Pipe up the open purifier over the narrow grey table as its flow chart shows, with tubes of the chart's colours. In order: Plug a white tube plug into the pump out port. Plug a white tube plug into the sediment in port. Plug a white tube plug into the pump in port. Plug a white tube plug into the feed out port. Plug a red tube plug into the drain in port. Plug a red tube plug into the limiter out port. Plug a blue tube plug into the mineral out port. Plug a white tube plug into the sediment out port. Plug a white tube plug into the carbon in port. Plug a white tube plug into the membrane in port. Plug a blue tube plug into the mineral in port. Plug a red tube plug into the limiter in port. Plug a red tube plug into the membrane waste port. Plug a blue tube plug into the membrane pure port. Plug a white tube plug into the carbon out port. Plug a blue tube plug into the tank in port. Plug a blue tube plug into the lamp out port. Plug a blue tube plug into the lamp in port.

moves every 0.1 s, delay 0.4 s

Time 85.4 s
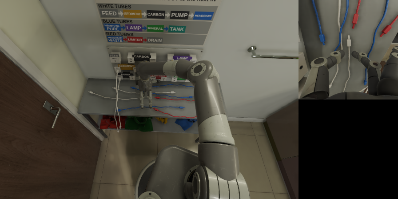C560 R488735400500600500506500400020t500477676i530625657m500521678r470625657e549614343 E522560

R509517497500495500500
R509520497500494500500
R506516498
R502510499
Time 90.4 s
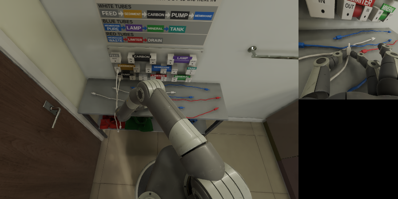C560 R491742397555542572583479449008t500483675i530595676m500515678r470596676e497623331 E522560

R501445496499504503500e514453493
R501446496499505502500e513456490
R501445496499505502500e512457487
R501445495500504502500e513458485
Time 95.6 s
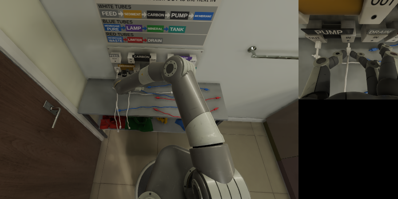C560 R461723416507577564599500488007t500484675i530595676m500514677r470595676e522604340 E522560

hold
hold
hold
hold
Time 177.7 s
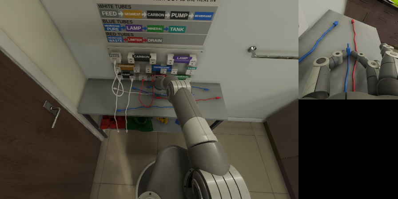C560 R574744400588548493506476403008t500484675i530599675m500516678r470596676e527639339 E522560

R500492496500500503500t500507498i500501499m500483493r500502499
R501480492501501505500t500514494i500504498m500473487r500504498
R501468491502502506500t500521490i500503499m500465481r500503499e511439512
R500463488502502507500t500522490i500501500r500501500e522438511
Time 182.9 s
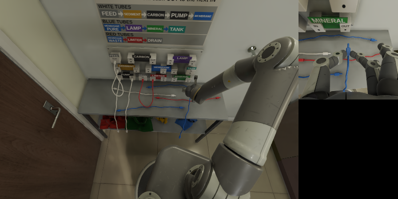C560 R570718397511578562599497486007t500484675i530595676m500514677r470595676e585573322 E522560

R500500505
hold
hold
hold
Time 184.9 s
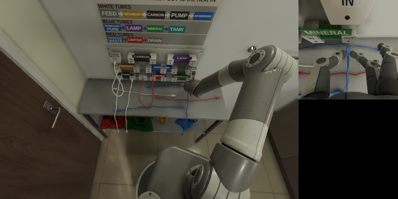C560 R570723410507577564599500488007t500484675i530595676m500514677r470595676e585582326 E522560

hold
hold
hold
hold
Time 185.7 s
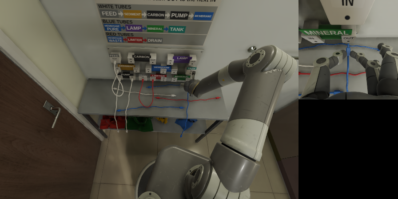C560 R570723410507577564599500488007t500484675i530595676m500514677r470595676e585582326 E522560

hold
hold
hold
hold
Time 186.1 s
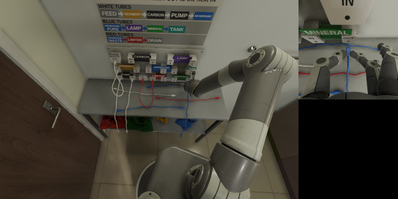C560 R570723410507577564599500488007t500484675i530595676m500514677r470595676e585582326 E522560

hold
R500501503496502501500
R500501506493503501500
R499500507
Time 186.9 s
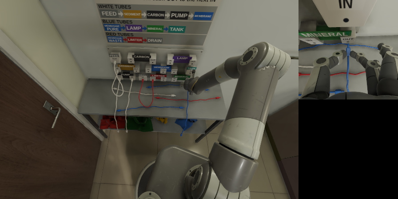C560 R570724412508580559599500486007t500484675i530595676m500514677r470595676e580581328 E522560

hold
R501497502
hold
hold
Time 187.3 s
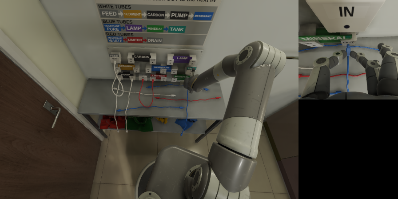C560 R570724414508581558599500486007t500484675i530595676m500514677r470595676e577580329 E522560

hold
R501500500508500498500
R501500499515499497500
R501500499518499498500
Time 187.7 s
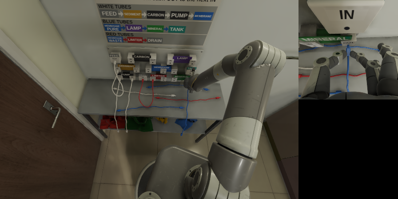C560 R570723414508581558599500486007t500484675i530595676m500514677r470595676e577580329 E522560

R501499500519499499500
R500498500519499499500
R501499500519498498500
R500500500520498498500
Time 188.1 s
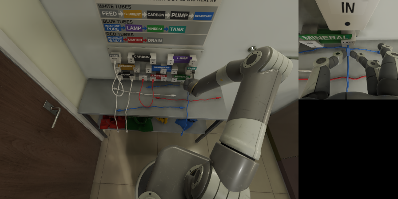C560 R570723414510573568599499487007t500484675i530595676m500514678r470595676e584584327 E522560

R499501501518499499500
R500500503511499499500
R500498506504499499500
R500498508500500500500
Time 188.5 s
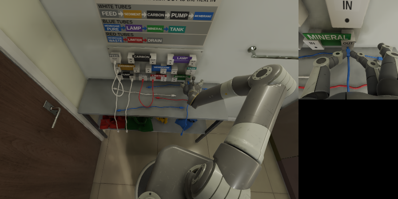C560 R570723414510555583599500488007t500484675i530595676m500514677r470595676e598599323 E522560

R500500509
R500500510
R500500509
R500500508
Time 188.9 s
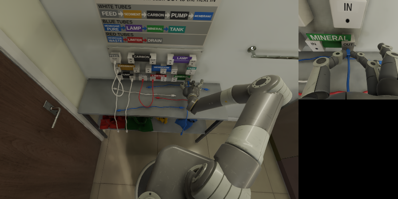C560 R570723414510541591599500490007t500484675i530595676m500514677r470595676e603610321 E522560

R500500509
R500500510
R500501511
R500500512
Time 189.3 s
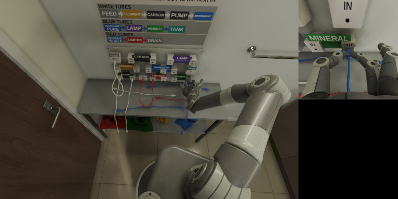C560 R570724416510542590599500489007t500484675i530595676m500514677r470595676e602610322 E522560

hold
R500499507
R500499504
R500499503
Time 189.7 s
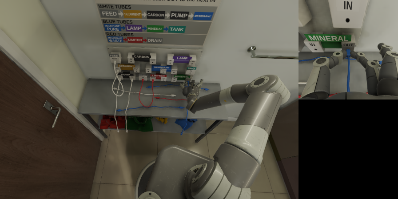C560 R570724416510541590599500489007t500485674i530595676m500515677r470595676e602610323 E522560

hold
hold
R500500502
R500500500
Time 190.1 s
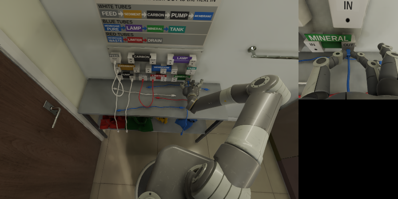C560 R570724415510541591599500489007t500484675i530595676m500514677r470595676e602610322 E522560

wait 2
Rt500511496m500482493
Rt500500499m500499500
Rt500498500m500501500
R499500501t500497500m500502500
Rt500497500m500503500
hold
Rt500499500m500501499
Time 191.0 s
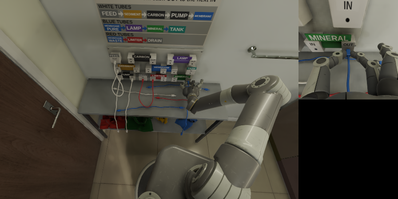C560 R570724415510541591599500489008t500483675i530595676m500515678r470595676e603611321 E522560

Ri500504498r500504498
Rt500499500i500515492m500501500r500515492
Ri500518490r500518490
Rt500498501i500517490r500517490
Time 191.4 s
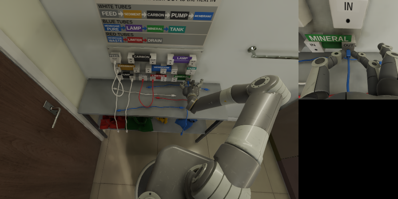C560 R570724415510541591599500489015t500480675i530595676m500518678r470595676e603611322 E522560

Ri500513491m500501501r500513491
Ri500511492r500510492
R500501498t500499500i500508493m500501500r500508494
R500502496i500505495r500505495
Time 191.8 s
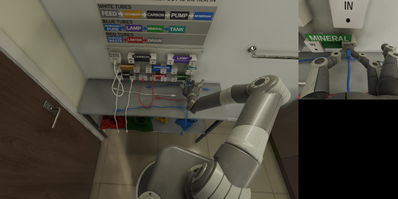C560 R570724415510541591599500489016t500479675i530607670m500519677r470607670e603610322 E522560

R500502496i500503497r500503497
Rr500502498
hold
Rt500504500m500496500
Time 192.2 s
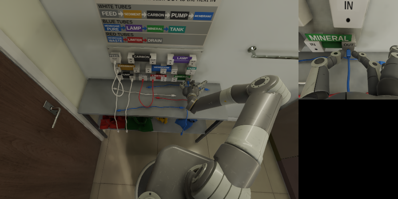C560 R570724415510541591599500489019t500478676i530622660m500520678r470621660e603611321 E522560

Rt500505500
Rm500496500
Rt500505500m500495500
Rt500505500m500500501
Rt500504499i500499501m500494498r500499501
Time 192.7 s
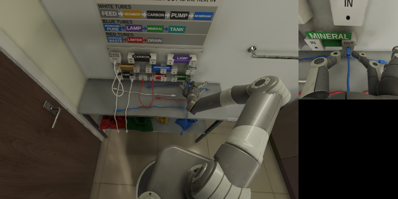C560 R570725414510541591599500489019t500478676i530625657m500520678r470625657e603611321 E522560

Rt500512495i500495504m500480491r500495504
Rt500519490i500493506m500468482r500493506
Rt500521489i500492506m500465481r500492506
R500500499t500522489i500492506m500465481r500492506
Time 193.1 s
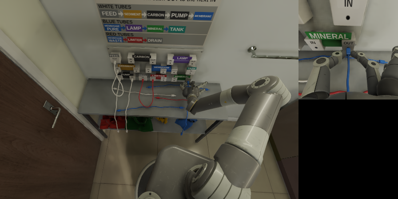C560 R570725414510541591599500489011t500482676i530625657m500517678r470625657e603611321 E522560

Ri500492506r500492506
Ri500492505r500492505
Ri500492505r500492505
R500499501i500492505r500492505
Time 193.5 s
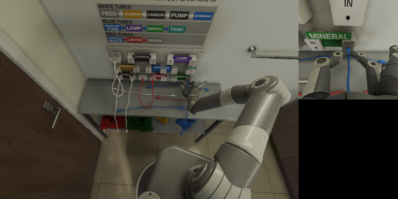C560 R570725414510541591599500489007t500485675i530619662m500515677r470619662e603611321 E522560

R500499503i500492505r500492504
R500498505i500492504r500492504
R501498507i500492504r500493504
R501498509t500521490i500493504
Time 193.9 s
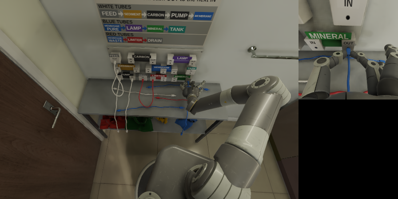C560 R570725414510541591599500489007t500485675i530609668m500515677r470609668e603611321 E522560

R501498509r500496503
R500498509m500465482r500496502
R500498510
hold
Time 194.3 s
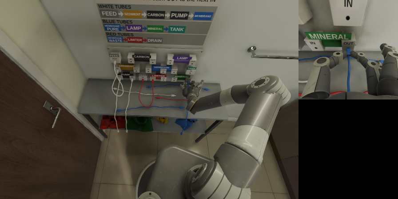C560 R570725415510542590599500489007t500485675i530599674m500515677r470600673e603611322 E522560

R501498510
hold
R501499509
R500499506
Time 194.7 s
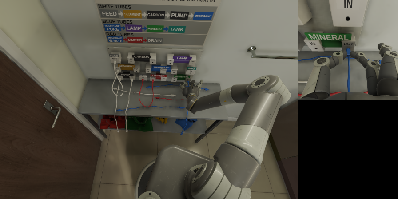C560 R570724415510542590599500489007t500486675i530595676m500515677r470595676e602611322 E522560

R500499502
hold
hold
R500499502
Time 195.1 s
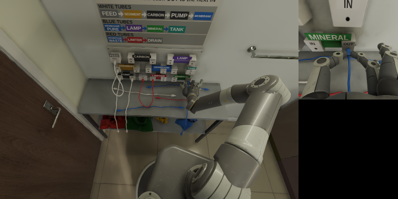C560 R570724415510542590599500489007t500486675i530595676m500515677r470594676e603610322 E522560

hold
hold
hold
R500499503
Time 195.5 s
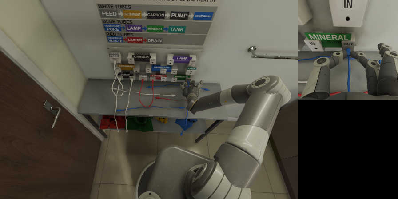C560 R570724415510542590599500489007t500485675i530595676m500515677r470594676e603611322 E522560

R500499505
R500500507
R500501508
R501501509
R501502509
R501502510
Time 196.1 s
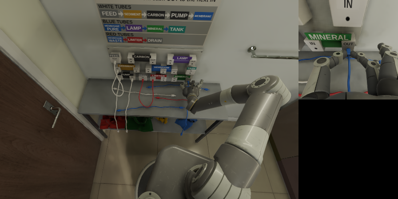C560 R570724415510542590599500489007t500485675i530595676m500515677r470594676e603611322 E522560

R501502509
R501503510
R501501510
R501499509
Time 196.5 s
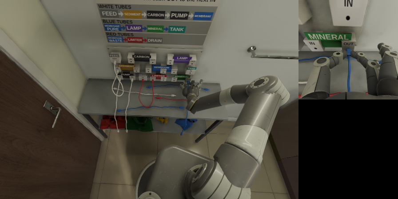C560 R570725416510541591599500489007t500486675i530595676m500515677r470594676e603611322 E522560

R501498505
R500498500
R500498500
hold
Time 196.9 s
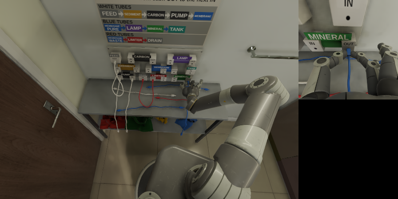C560 R570725416510541590599500489006t500486674i530595676m500516677r470594676e602612322 E522560

R501499500
R501499500
hold
R501500503
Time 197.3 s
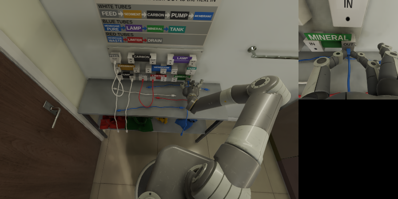C560 R570724415510541591599500489007t500485675i530595676m500515677r470594676e603611321 E522560

R501501506
R501500507
R500499508
R500497508501500500500
R500497506
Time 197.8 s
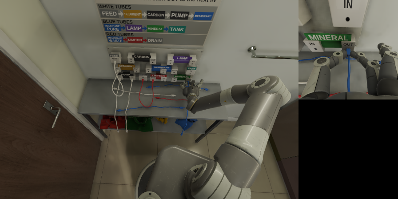C560 R570724416510541591599500489007t500485675i530595676m500515677r470594676e603611322 E522560

R500498502
R500499499
R500499498
hold
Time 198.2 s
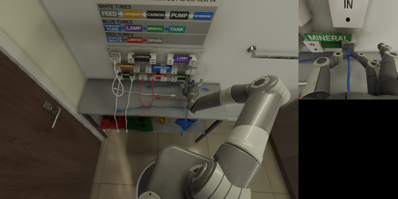C560 R570724416510542590599500489007t500485675i530595676m500515677r470594676e603611322 E522560

R500499499
hold
hold
R500499498
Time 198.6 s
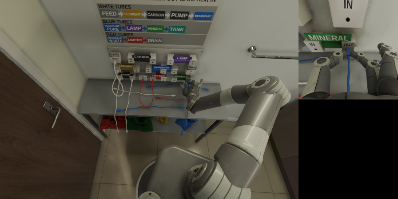C560 R570724415510541591599500489007t500485675i530595676m500515678r470594676e603611321 E522560

hold
R500499497
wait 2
Rt500511495m500482492
Rt500501500m500499500
Rt500498500m500501500
Rt500498500m500502500
Rt500497499m500503499
Rt500497499
hold
Rt500497500i500512493m500501500r500513494
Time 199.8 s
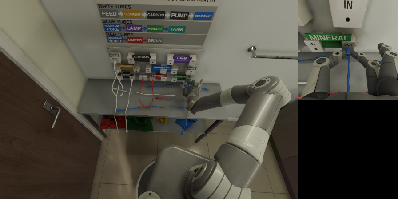C560 R570724415510541591599500489011t500483676i530595676m500517679r470594676e603611321 E522560

Rt500498501i500517491r500520489
Rt500498501i500523485r500520488
Ri500517488r500514490
Ri500512490r500512491
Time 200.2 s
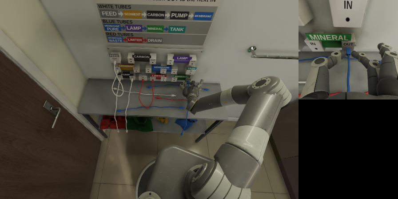C560 R570724415510541591599500489016t500480675i530595676m500520678r470595676e604611321 E522560

Ri500508494r500509493
R500498497
R500493492499500500500r500502498
R500487484497500500500
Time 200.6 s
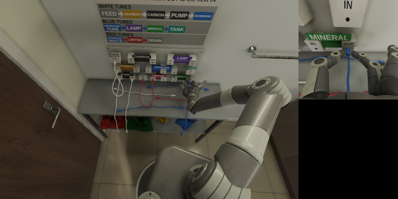C560 R570724415510541591599500489018t500478676i530616664m500520678r470615665e604611321 E522560

R499480476496500500500
R499475473494502501500r500503497e502461491
R499472474491506503500e495452492
R500475482489510504500
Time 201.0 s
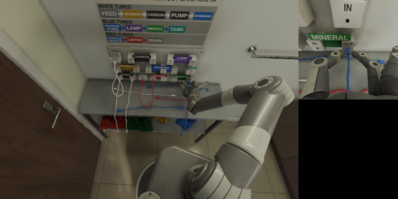C560 R570722412510542590599500489019t500478676i530624657m500520678r470623658e604610320 E522560

R501483492489513505500
R501490499490515506500
R501492502491516506500
R501492501492516506500
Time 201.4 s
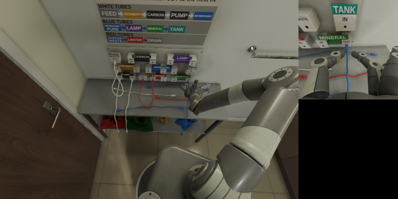C560 R570712402512550586599501485019t500478676i530624657m500520678r470622660e605593316 E522560

R498493501492516507500
R496495500491516507500
R493497499491515508500
R488500499491515508500
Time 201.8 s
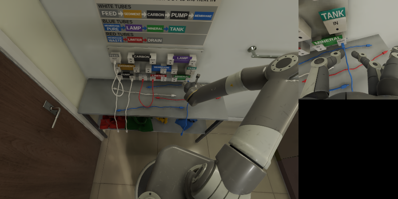C560 R571706399526565572592507461019t500478676i530624657m500520678r470622660e597580317 E522560

R485503498491515508500
R481506496492515508500e486501509
R478508495492515509500
R476511494491514510500
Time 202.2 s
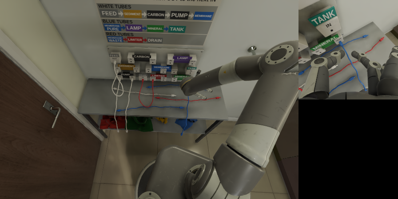C560 R569705399533576556579511439019t500478676i530624657m500520678r470622660e589573319 E522560

R472514494491514510500
R471516495492514510500
R473517496493514510500e496520511
R477518499493514510500
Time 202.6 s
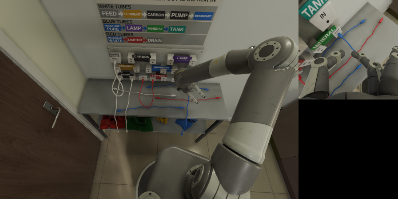C560 R561708397533585540564512424019t500478676i530624657m500520678r470622660e582573323 E522560

R480519501493514510500
R482520505494514510500
R485521508495515510500
R489522511495515510500
